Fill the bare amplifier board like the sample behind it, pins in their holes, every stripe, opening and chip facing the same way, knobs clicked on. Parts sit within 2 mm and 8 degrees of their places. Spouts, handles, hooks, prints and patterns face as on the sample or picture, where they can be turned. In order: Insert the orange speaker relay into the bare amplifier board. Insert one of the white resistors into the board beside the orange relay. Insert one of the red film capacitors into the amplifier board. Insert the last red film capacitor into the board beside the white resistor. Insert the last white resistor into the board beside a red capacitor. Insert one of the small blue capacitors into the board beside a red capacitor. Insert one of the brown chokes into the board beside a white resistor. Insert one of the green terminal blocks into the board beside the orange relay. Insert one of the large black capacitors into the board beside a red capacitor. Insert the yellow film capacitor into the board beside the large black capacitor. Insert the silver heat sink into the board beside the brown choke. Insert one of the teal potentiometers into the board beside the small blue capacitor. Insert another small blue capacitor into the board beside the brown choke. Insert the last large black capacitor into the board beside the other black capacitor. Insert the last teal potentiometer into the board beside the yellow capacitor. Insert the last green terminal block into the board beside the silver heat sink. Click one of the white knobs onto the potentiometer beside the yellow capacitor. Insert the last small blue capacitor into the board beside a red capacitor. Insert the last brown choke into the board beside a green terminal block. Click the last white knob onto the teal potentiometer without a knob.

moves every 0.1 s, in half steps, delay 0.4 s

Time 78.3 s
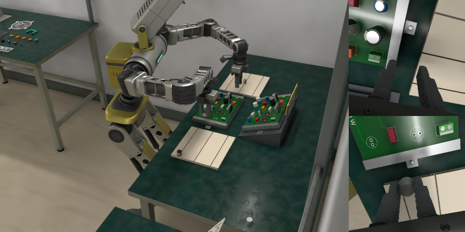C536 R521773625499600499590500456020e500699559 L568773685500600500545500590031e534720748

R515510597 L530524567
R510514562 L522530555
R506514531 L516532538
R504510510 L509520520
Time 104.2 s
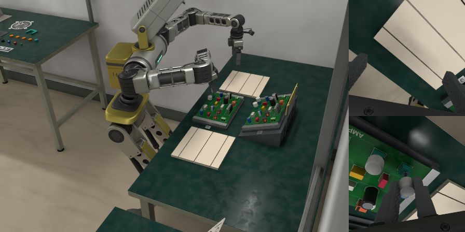C536 R535776678524597508468500595021e516706604 L570761731500600500506500400110e511714773

R500508500
R500508500
R500510500
R500512500
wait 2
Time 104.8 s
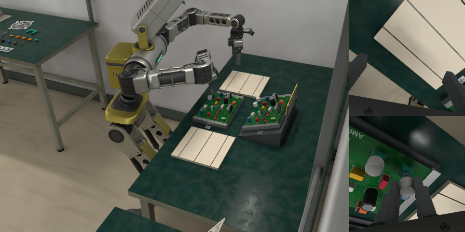C536 R535777678524597508468500595021e516707604 L570761731500600500506500400110e511714773

hold
R500504500
R500508500
R500512500
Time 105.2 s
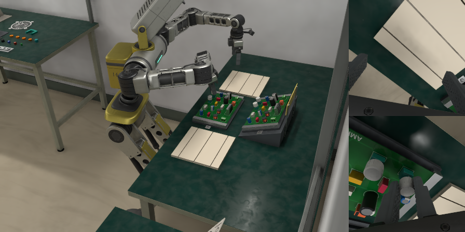C536 R535779678524597508468500595021e516708604 L570761731500600500506500400110e511714773

R503514500
R503518500
R503524500
R503526500
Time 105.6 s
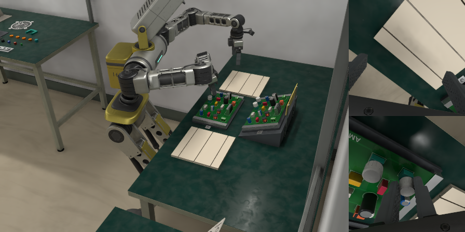C536 R535780678524597508468500595021e516708604 L570761731500600500506500400110e511714773

R503528500
R503526500499500501500
hold
hold
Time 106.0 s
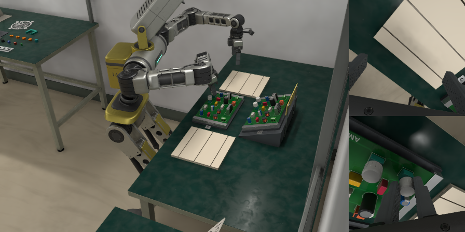C536 R535780678525596509468500595021e516708604 L569761731500600500506500400110e511714773

R501516499
R499508499
R499502499
R499498499
R499496499
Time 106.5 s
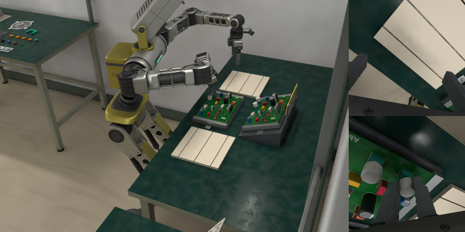C536 R535781678525596509468500595021e516709604 L570761731500600500506500400110e511714773

hold
R500498500
hold
hold
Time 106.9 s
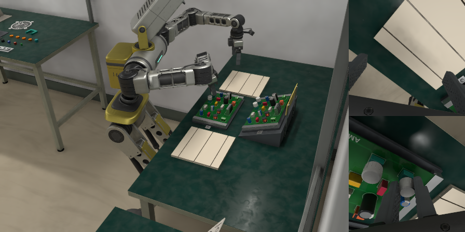C536 R535780678524597508468500595021e516708604 L570761731500600500506500400110e511714773

hold
R500502500
hold
R500502500500500500510
R500502500500500500508
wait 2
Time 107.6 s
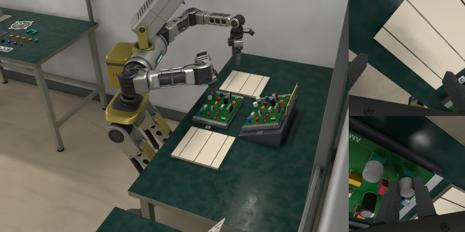C536 R535780678524597508468500595021e516708604 L570761731500600500506500400110e511714773

R500498500
R500490500
R500482500
R500478500
R500478500500500500479
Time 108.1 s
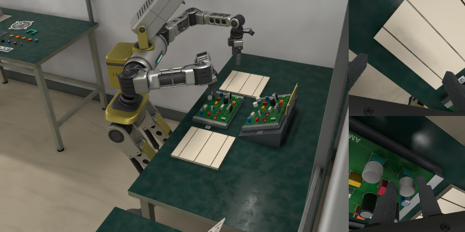C536 R535780678524597508468500595029e516708604 L570761731500600500506500400110e511714773

R500486500497500506500
R500496500496500513500
R500502500492500523500
R499504499489500531500
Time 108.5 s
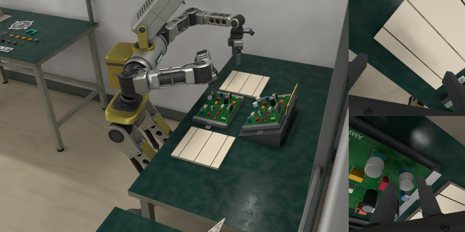C536 R535778678524597508468500595029e516706604 L570761731500600500506500400110e511714773

R497504500492500528500
R497502500496500518500
R499504501497500509500
R500510500
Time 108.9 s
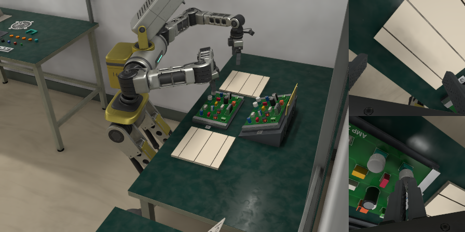C536 R535775678515599505468500595005e516707605 L570761731500600500506500400110e511714773

R501514499
R501518499
R501524499
R501530499
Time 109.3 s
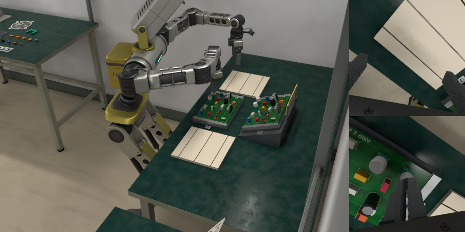C536 R535776678500600501468499595005e516710609 L570761731500600500506500400110e511714773

R501534499
R500534497
hold
hold
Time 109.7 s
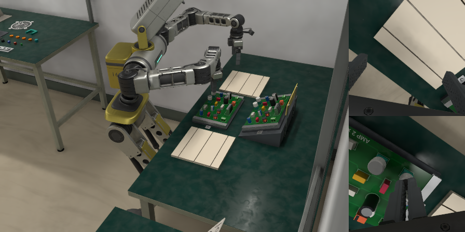C536 R535777678500600501468499595005e516710609 L570761731500600500506500400110e511714773

R500524497
R500514497
R500504497
R501496499500500500524
R501494499
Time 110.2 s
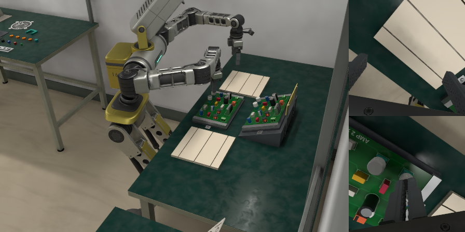C536 R535777678500600501468499595005e516710609 L569761731500600500506500400110e511714773

hold
hold
hold
hold
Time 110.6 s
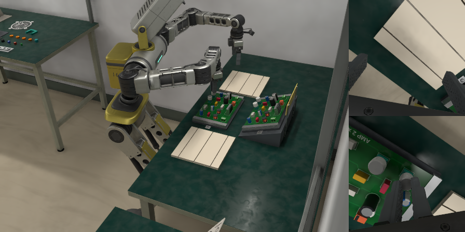C536 R535777678500600500468500595014e516710609 L570761731500600500506500400110e511714773

R500502500
R500508500
R500512500
R500514500
R500514500
R500510500
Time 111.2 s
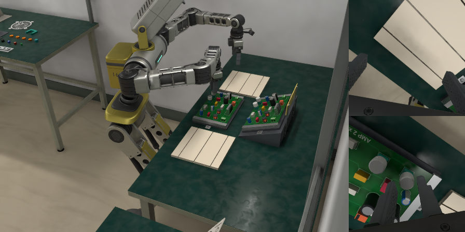C536 R535776678500600500468500595029e516710609 L570761731500600500506500400110e511714773

hold
hold
R500500500500500500471
hold
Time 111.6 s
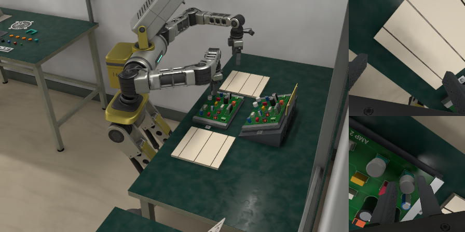C536 R535779678500600500468500595029e516711609 L570761731500600500506500400110e511714773

hold
hold
hold
hold
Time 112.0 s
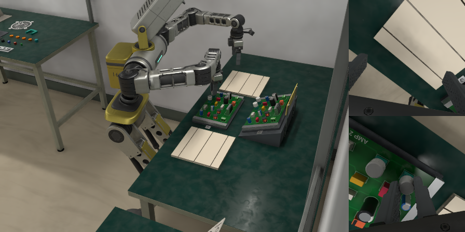C536 R535779678500600501468500595021e516711609 L570761731500600500506500400110e511714773

R500498500
R500496500
R500496500
hold
R500498500
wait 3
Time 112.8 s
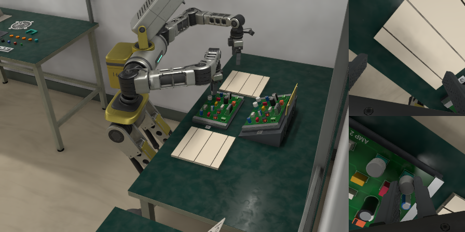C536 R535779678500600500468500595021e516711609 L570761731500600500506500400110e511714773

R500504500
R500506500
hold
R500502500500500500510
R500500500500500500508
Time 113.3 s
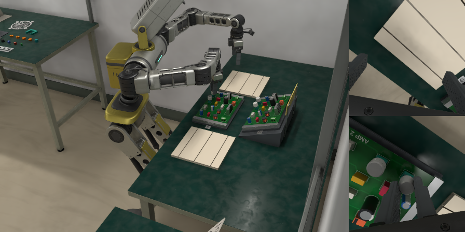C536 R535778678500600500468500595021e516711609 L570761731500600500506500400110e511714773

hold
hold
R500498500
R500488500
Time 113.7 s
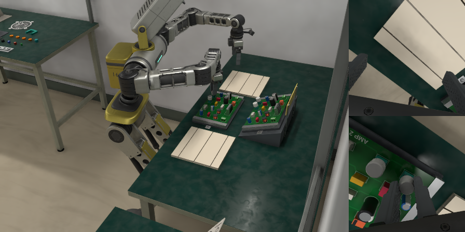C536 R535779678500600501468500595026e516711609 L570761731500600500506500400110e511714773

R500474500
R497446497500508500500
R493422493499520501500
R484410482499546501500
R475408471500570500540e491434466
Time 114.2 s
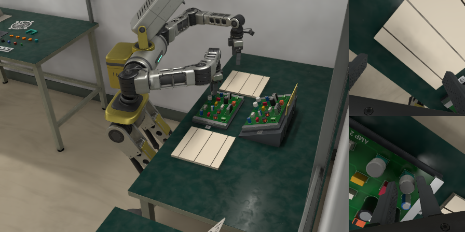C536 R535778678500600500468500595029e516711609 L570761731500600500506500400110e511714773

R472408465500584500540
R474412467500582500540
R481436476499558501540
R490462487499532501521
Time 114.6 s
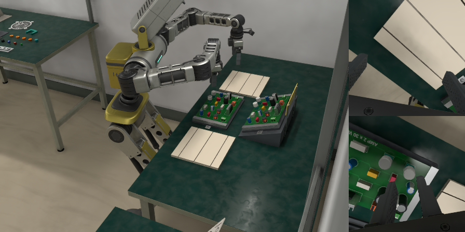C536 R533763676500600500486500599029e515703606 L570761731500600500506500400110e511714773

R496484496
R500496500500504500500
hold
hold
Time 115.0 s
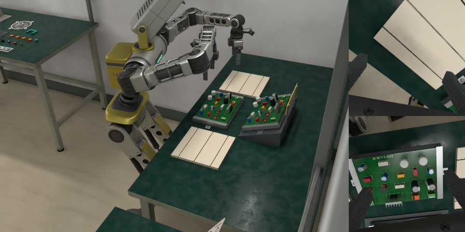C536 R528745669500600500539500592109e512690599 L570761731500600500506500400110e511714773

hold
hold
hold
hold
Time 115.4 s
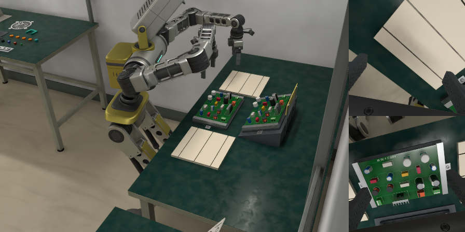C536 R527743669500600500545500589110e512689598 L570761731500600500506500400110e511714773

hold
hold
hold
hold
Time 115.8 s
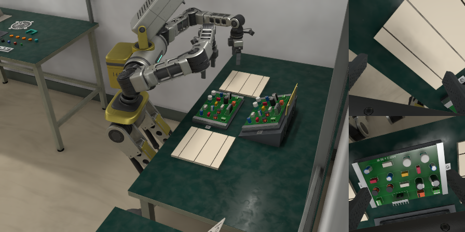C536 R528743669500600500545500589110e512689598 L570761731500600500506500400110e511714773

hold
hold
hold
hold
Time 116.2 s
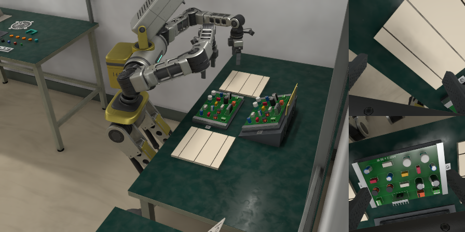C536 R528743669500600500545500589110e512689598 L570761731500600500506500400110e511714773

done
